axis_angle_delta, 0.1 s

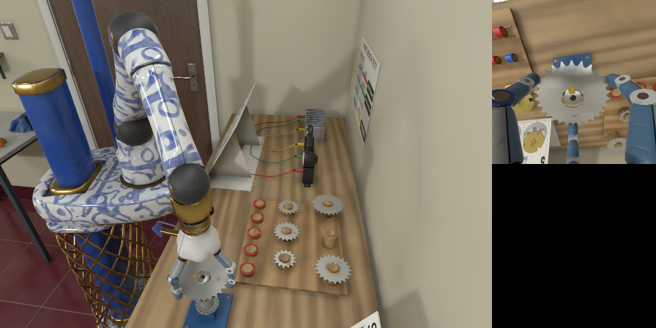R 287 -383 963, 0 0 -100, 73 68 -1, 111, tips 0 -66 147, 54 30 147, -55 30 147. Base. Camera 403 -838 1553, -2 84 -55, 100 0 -3

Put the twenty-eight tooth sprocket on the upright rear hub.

position: 0.0 0.0 -0.3; gripper: 9.6; thumb: 0.0 0.6 0.1; index: -0.7 -0.6 0.0; middle: 0.9 -0.5 0.1
base: 0.0 0.0 0.0
